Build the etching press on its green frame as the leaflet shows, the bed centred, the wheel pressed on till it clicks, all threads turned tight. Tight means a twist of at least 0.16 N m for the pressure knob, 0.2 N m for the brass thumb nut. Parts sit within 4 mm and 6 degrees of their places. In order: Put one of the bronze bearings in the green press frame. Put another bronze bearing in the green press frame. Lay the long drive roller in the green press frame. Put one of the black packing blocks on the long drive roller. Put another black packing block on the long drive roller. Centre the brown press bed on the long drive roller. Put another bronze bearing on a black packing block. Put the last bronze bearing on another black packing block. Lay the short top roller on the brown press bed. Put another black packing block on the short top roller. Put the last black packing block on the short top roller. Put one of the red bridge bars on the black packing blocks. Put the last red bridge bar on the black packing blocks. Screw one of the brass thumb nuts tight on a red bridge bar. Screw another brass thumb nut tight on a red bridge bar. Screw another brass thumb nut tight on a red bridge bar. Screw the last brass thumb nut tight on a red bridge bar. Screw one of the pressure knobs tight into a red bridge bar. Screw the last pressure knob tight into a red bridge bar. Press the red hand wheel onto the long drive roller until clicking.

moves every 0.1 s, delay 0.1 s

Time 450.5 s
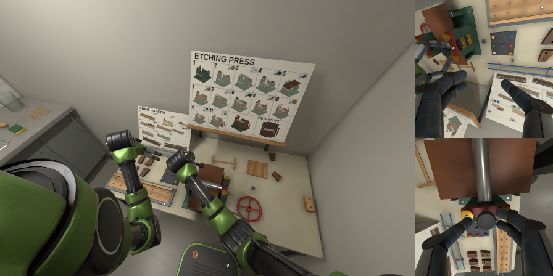C551 R478689344501600500476500403041t500471646i512529647m488529647e528648261 L433667357547586520418534547060t500539645i512462646m488463646e446660269

R502499498500474501500
R501500498500472500500
R500502499500473500500
R499501499500481500500
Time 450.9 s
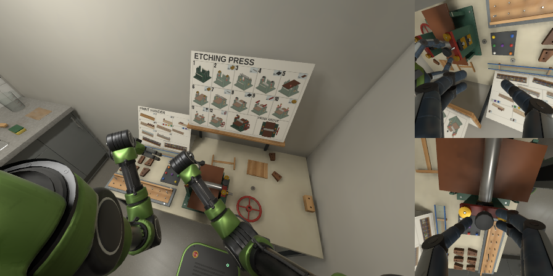C550 R477689344500600500501500400041t500471646i512529647m488529647e530650260 L432667357547586520418533547060t500539645i512462646m488463646e446660269

hold
hold
R502499499501499501500
hold
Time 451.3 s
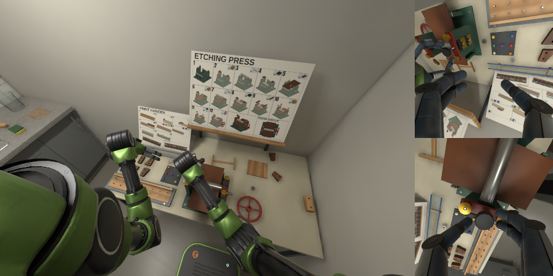C550 R477690344501600500517500401041t500471646i512529647m488529647e532651259 L432667357547586520418533547060t500539645i512462646m488463646e446660269

hold
R501499499500500500500
Rt500509500i500491500m500491500
R500500498500501500500t500513500i500488500m500488500
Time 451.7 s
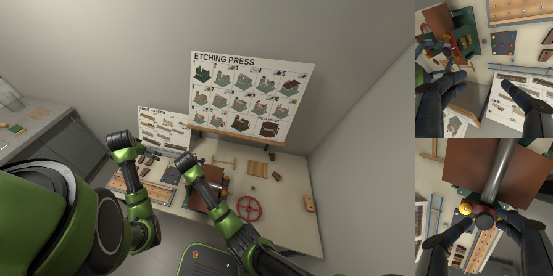C550 R477689344500600500518500402041t500471646i512529647m488529647e532651259 L432667357547586520418533547060t500539645i512462646m488463646e446660269

R500500498500502500500t500512500i500488500m500488500
Rt500506497i500496498m500495498
R501500498500502500500t500519491i500488495m500486494
R501500498500502500500t500530483i500479490m500477489
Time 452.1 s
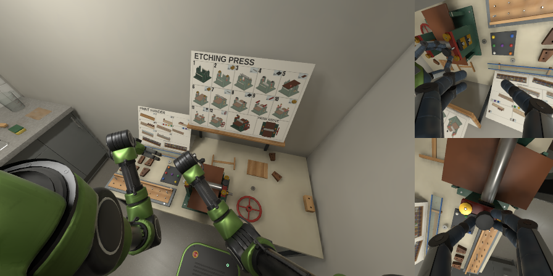C550 R477689344500600500516500401026t500478647i512520647m488522648e532651259 L432667357547586520418533547060t500539645i512462646m488463646e446660269

R501499498500505500500t500533482i500477490m500475489
R501498498500509500500i500476490m500474489
R501498498500515500500
R501498498500521500500
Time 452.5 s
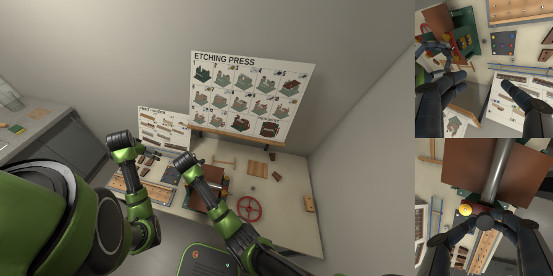C551 R477690344500600500512500401023t500480644i512519646m488521646e532651259 L432667357547586520418533547060t500539645i512462646m488463646e446660269

R501498498501520500500
R501498498501514500500
hold
R500498498
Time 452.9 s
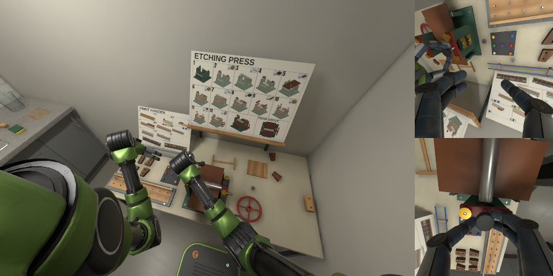C551 R477690344500600500492500400023t500480644i512519646m488521646e530650260 L432667357547586520418533547060t500539645i512462646m488463646e446660269

hold
hold
R500498498500506500500
R500498498500511500500
R501498498500518500500
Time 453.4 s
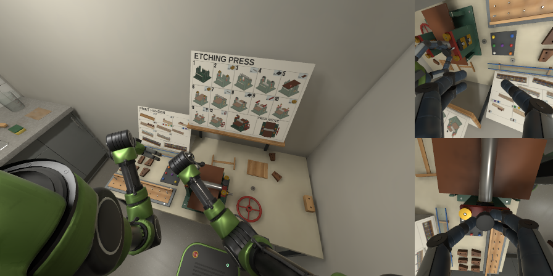C551 R477690344500600500490500401023t500480644i512519646m488521646e529650260 L432667357547586520418533547060t500539645i512462646m488463646e446660269

R501498498501523500500
R501498498501525500500
R500498498501524500500m500472488
R499498498501518500500
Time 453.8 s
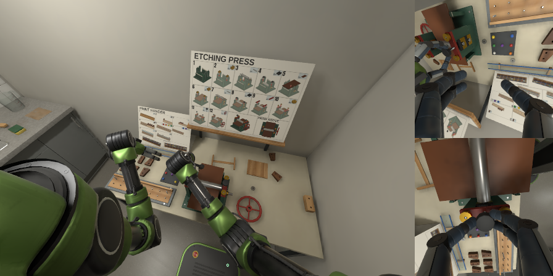C550 R478690344500600500469500405022t500480644i512518646m488522646e527648262 L432667357547586520418533547060t500539645i512462646m488463646e446660269

hold
Rt500530484i500480491m500470487
hold
hold
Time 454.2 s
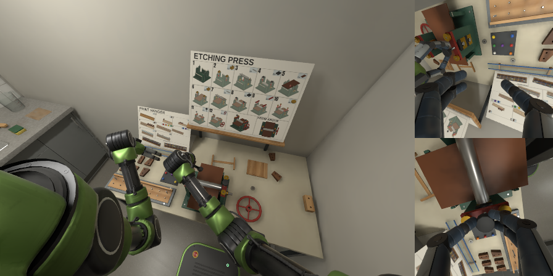C550 R478690344501600500456500410021t500481644i512516645m488522646e525647263 L432667357547586520418533547060t500539645i512462646m488463646e445660269

Rt500524489i500485494m500477491
R498497500500503501500t500508497i500495498m500492498
R498488500500502501500t500499500i500501500m500501500
R499478499t500498500i500502500m500502500
R503471498500502500500t500498500i500503500m500503500
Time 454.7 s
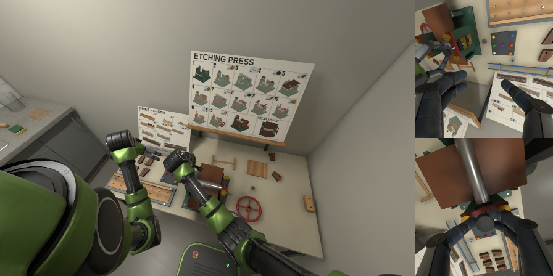C550 R478689344500600500455500411025t500478644i512518646m488524647e525647263 L432667357547586520418533547060t500539645i512462646m488463646e445660269

R512473496500503499500t500497500i500503500m500504500
R528482492500506499500t500487501i500515501m500511500
R544492488500509499500t500479501i500522501m500518500
R560501483500512499500t500474501i500528500m500524500
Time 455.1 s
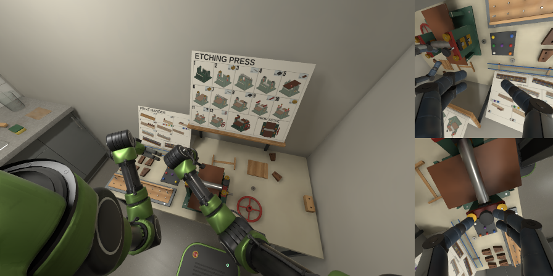C550 R483681343501600500451500413042t500470645i512527647m488531647e527647263 L433667357547586520418534547060t500539645i512462646m488463646e446660269

R570508479499514498500t500474500i500527500m500525500
R574512476499515498500m500516500
R574516473499515498500m500508499
R568521469500515498500
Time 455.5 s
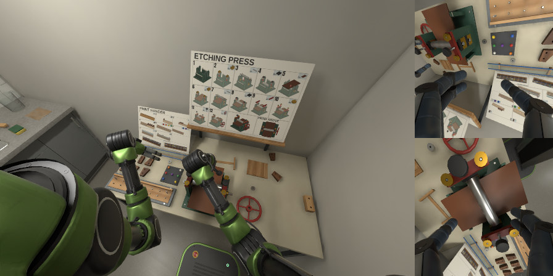C550 R504683336502600499438501421097t500442646i512556647m488557647e537654256 L432667357547586520418533547060t500539645i512462646m488463646e446660269

R561527464500515499500
R552537460499514500500
R545545458498514501500
R544552462498512501500
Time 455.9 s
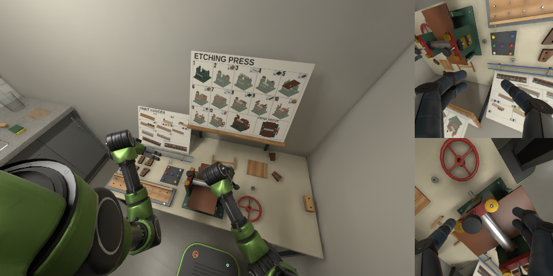C550 R524693325502600499426500432100t500441645i512558647m488558646e548659243 L432667357547586520418533547060t500539645i512462646m488463646e446660269

R547554468499511501500
R553554475499509501500
R556552480500508502500
R556549482500507502500
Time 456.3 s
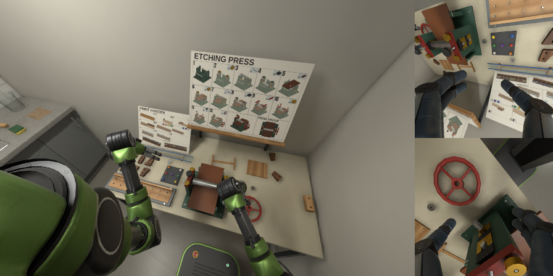C550 R539710316500600497419498442100t500441645i512558647m488558646e556661229 L432667357547586520418533547060t500539645i512462646m488463646e446660270

R552546482501506502500
R540539485501505501500
R527531488
R514519493
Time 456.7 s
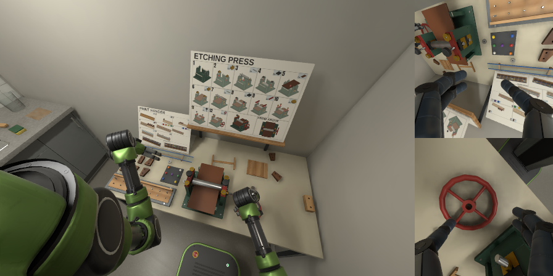C550 R555725310497600497415496448100t500441645i512558647m488558646e559661219 L432667357547586520418533547060t500539645i512462646m488463646e445660270

hold
hold
hold
hold
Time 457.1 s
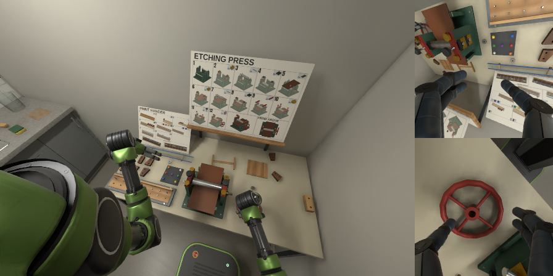C550 R557729309497600497414496448100t500441645i512558647m488558646e559661218 L432667357547586520418533547060t500539645i512462646m488463646e445660270

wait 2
R500512499
R499524499501500501500
R499531498
R499529498
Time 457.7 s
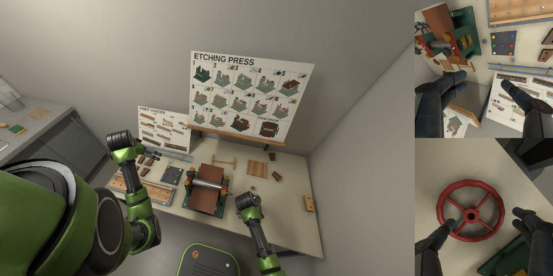C550 R557733309497600497415496448100t500441645i512558647m488558646e559661218 L432667357547586520418533547060t500539645i512462646m488463646e445660270

R500520499
hold
hold
R500500499
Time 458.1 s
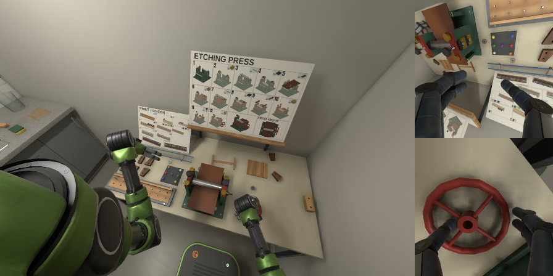C550 R557740309497600498415496448100t500441645i512558647m488558646e559661219 L432667357547586520418533547060t500539645i512462646m488463646e445660270

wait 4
R500500499
hold
hold
R500500500500501500500t500509500i500493499m500491500
Rt500512500i500489499m500487500
Rt500512500i500489500m500488500
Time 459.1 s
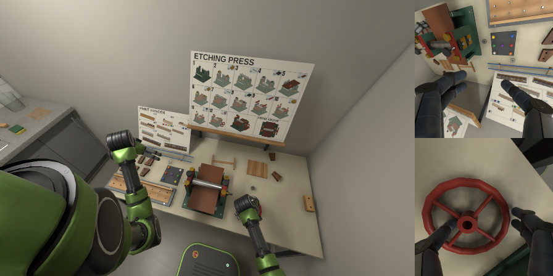C550 R557740309497600498414496449091t500445645i512554647m488554646e559661219 L432667357547586520418533547060t500539645i512462646m488463646e445660270

R500499499t500504500i500497500m500497500
Rt500518500i500487501m500487501
Rt500532496i500476499m500476499
Rt500538493i500471497m500470497
R500497499i500471497
R500488499501499501500t500539492i500468496m500467496
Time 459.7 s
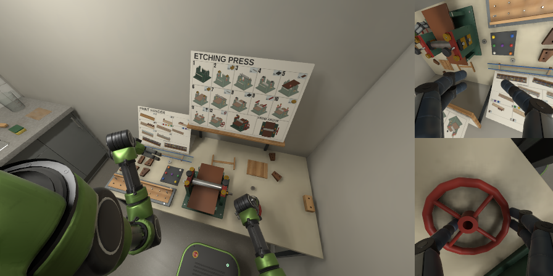C550 R556740309497600498414496449082t500451645i512550646m488550647e559661219 L432667357547586520418533547060t500539645i512462646m488463646e445660270

R500477499501500503500
R501473500502501508500t500538492
R502475502504503516500
R503481503506505526500
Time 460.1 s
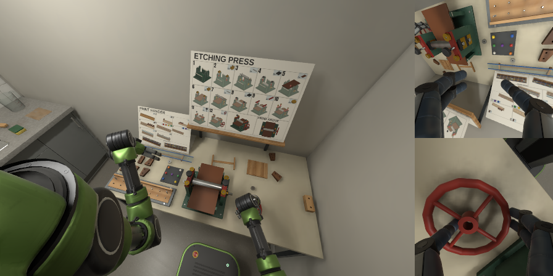C550 R556735309493600499414494449082t500451645i512550646m488550647e559661217 L432667357547586520418533547060t500539645i512462646m488463646e445660270

R503485506507506535500
R503484507508507541500
R503481509508507544500
R503477509509508546500
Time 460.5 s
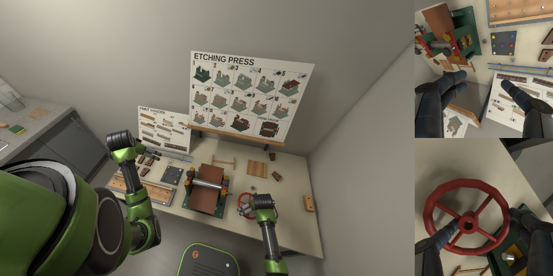C550 R556729311460591506418467453082t500451645i512550646m488550647e556660214 L432667357547586520418533547060t500539645i512462646m488463646e445660270

R502476510508507546500
R500477510507506547500
R499478511507505546500
R497483510506504545500
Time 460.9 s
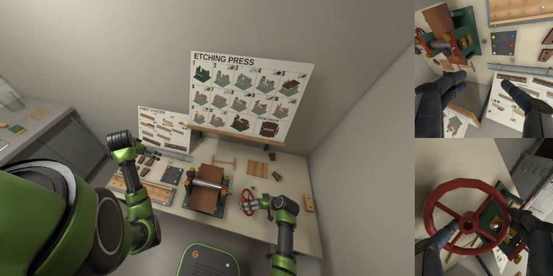C550 R556722315421559517441433455082t500451645i512550646m488550647e555661220 L432667357547586520418533547060t500539645i512462646m488463646e445660270

R494488510505504543500
R489496510504503536500
R483503510503502529500
R480506509502501518500
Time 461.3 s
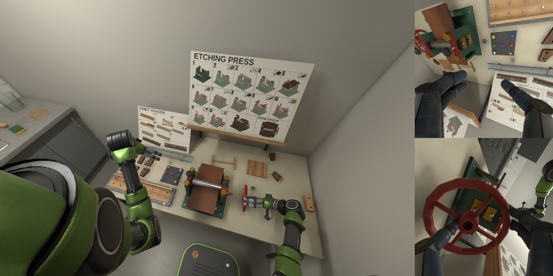C550 R553717319404514523477415452082t500451645i512550646m488550647e560661230 L432667357547586520418533547060t500539645i512462646m488463646e445660270

R479505506501500510500
R485502503
R491500501
hold
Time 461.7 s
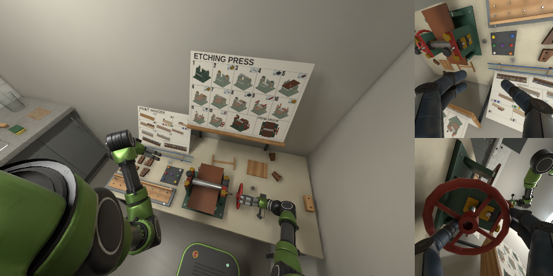C550 R547718321403497524491414451082t500451645i512550646m488550647e562661235 L432667357547586520418533547060t500539645i512462646m488463646e445660269

hold
hold
hold
hold
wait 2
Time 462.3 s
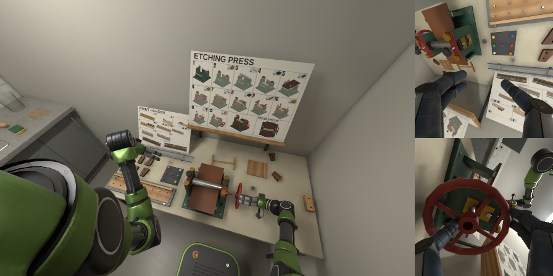C550 R546718322403497524491414451082t500451645i512550646m488550647e562661235 L432667357547586520418533547060t500539645i512462646m488463646e445660269

hold
R495501500499500501500
R491502501498499501500
R488502501
R489500501
R491499501
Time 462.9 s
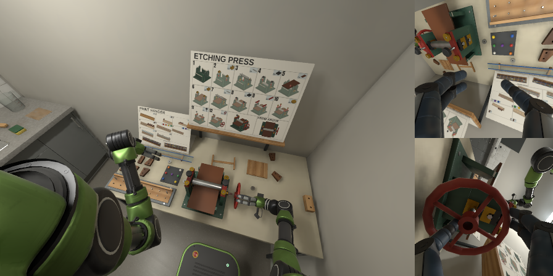C550 R544719322403497523492413452082t500451645i512550646m488550647e562660235 L432667357547586520418533547060t500539645i512462646m488463646e445660269

R492499501
hold
hold
hold
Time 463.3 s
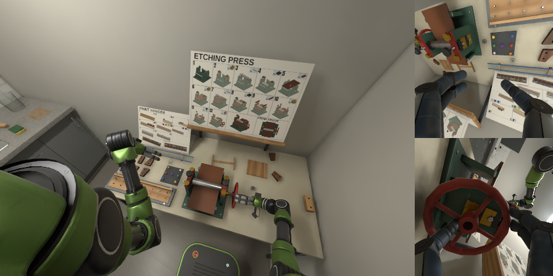C550 R541719323403497523492413452082t500451645i512550646m488550647e562661235 L432667357547586520418533547060t500539645i512462646m488463646e445660269

hold
R495499500
R490499502
R485499503
R484499503
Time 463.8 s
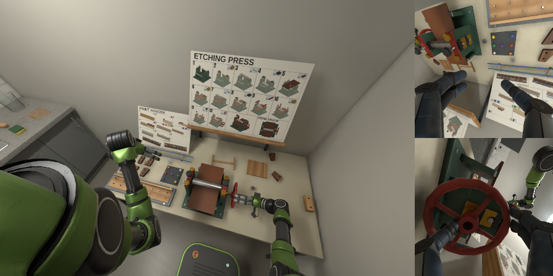C550 R540719323403497523492412452082t500451645i512550646m488550647e561661235 L432667357547586520418533547060t500539645i512462646m488463646e445660269

R484499503
R486499502
R488499502
R488499502
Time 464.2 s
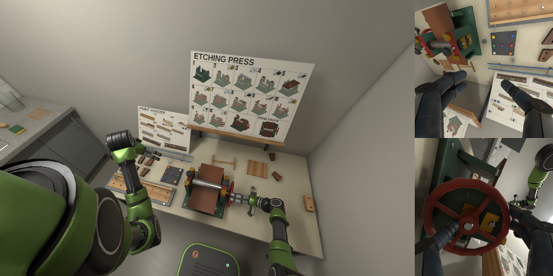C550 R535719324403497523492413452082t500451645i512550646m488550646e561661234 L432667357547586520418533547060t500539645i512462646m488463646e445660270

R488499502
hold
hold
Rt500537493i500470497m500468496
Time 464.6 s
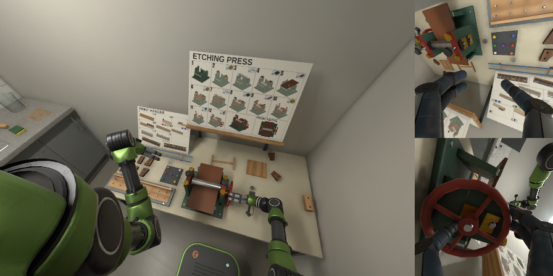C550 R533719325403497523491413452081t500452644i512550646m488551646e559661234 L432666358547586520418533547060t500539645i512462646m488463646e444660270

Rt500535494m500469497
R491499502
R494499501t500533495i500472498m500471498
R499499500m500471497
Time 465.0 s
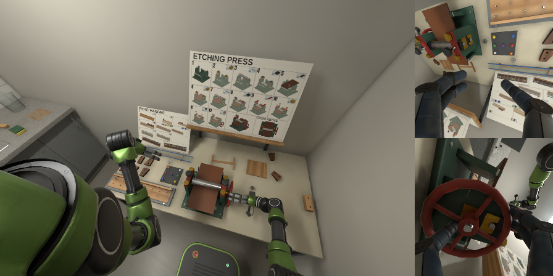C550 R533719325403497523491412452081t500452644i512550646m488551646e559661234 L432666358547586520418533547060t500539645i512462646m488463646e444660270

R504499498t500532495i500473497m500472497
R508499497i500474498
R510499497
hold
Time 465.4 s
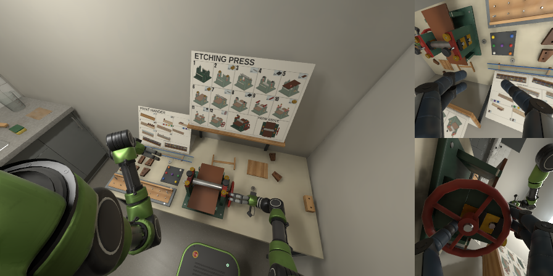C550 R535719324403497523491412453081t500452644i512550646m488550646e561661234 L432667357547586520418533547060t500539645i512462646m488463646e446660269

hold
hold
hold
hold
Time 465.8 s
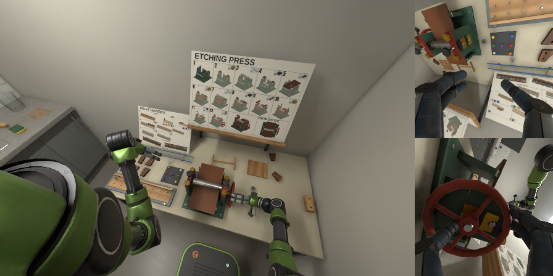C550 R536719324403497523492412452081t500452644i512550646m488550646e561661234 L432667357547586520418533547060t500539645i512462646m488463646e446660269

R505499498499500501500t500525497i500479499m500478499
Rt500509500i500493500m500493500
R504499499t500499500i500501500m500501500
R504500499501500500500t500498500i500502500m500502500
R513500496t500498500i500503500m500503500
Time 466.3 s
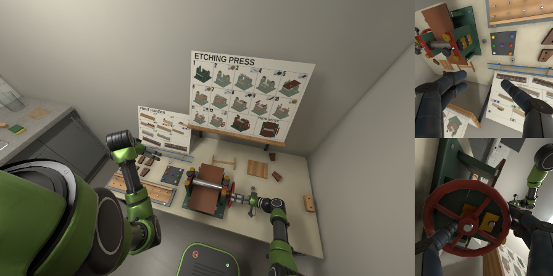C550 R536719324403497523492412453084t500450644i512551647m488551647e562661234 L432667357547586520418533547060t500539645i512462646m488463646e446660269

R523499493t500497500i500504500m500504500
R533496491t500488500i500510500m500510500
R538491489t500490501i500507500m500507500
R543480488m500503500
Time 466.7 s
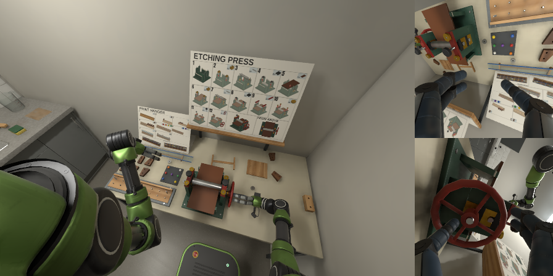C550 R542719323403497523492412452095t500445645i512557647m488557647e562661235 L432667357547586520418533547060t500539645i512462646m488463646e445660270

R546469487
R542467488t500501500
R533471489t500501500
R520482493
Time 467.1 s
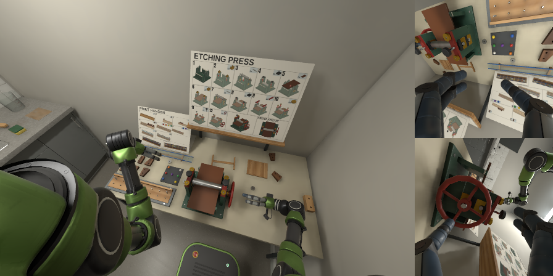C550 R556711319403497523491412452105t500438645i512560647m488560647e563661234 L432667357547586520418533547060t500539645i512462646m488463646e445660269

hold
hold
hold
R500499499
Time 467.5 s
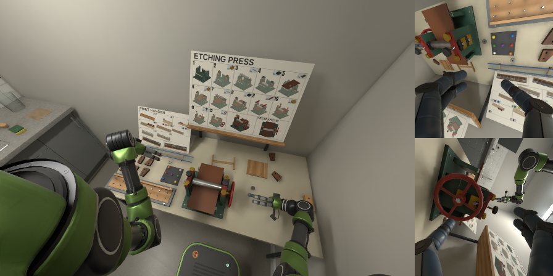C550 R561707318403497523492412453104t500439645i512560647m488560647e564661234 L432667357547586520418533547060t500539645i512462646m488463646e445660270

hold
hold
hold
hold
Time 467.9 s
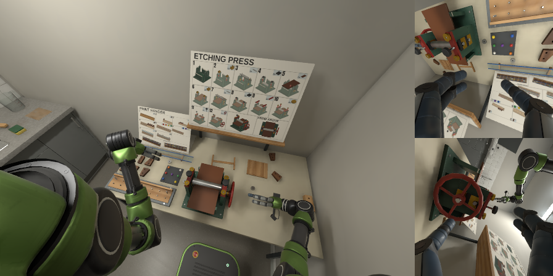C550 R561707317403497523492412452104t500439645i512560647m488560647e564661234 L432667357547586520418533547060t500539645i512462646m488463646e445660270

hold
hold
hold
hold
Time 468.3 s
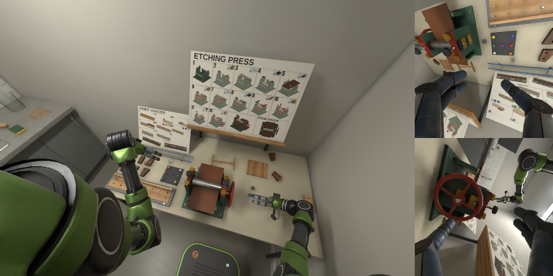C550 R561707317403497523492412452104t500439645i512560647m488560647e564661234 L432667357547586520418533547060t500539645i512462646m488463646e445660270

done
